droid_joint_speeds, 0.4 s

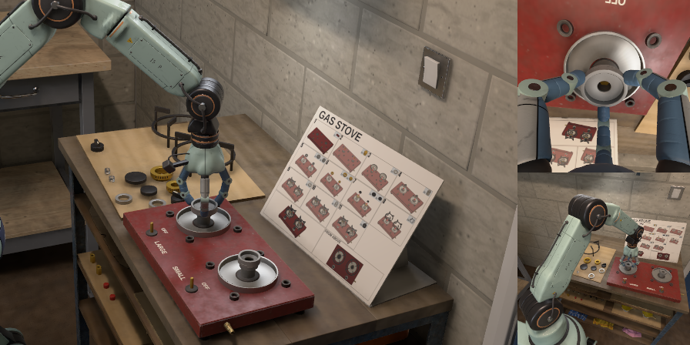R joints 28 31 91 5 50 -99, 473 -251 103, 2 -1 -100, 37 93 0, 53, tips 0 -33 146, 29 18 146, -31 18 146. Torso joints 273. Base. Camera -149 -1677 988, 42 79 -46, 90 -44 7

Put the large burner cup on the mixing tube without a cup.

[0.00, -0.04, 0.00, 0.00, 0.04, 0.01, 0.73, 0.000, 0.000, 0.000, 0.000, 0.000, 0.000, 0.000, 0.000, 0.000, 0.000, 0.000, 0.000, 0.000]
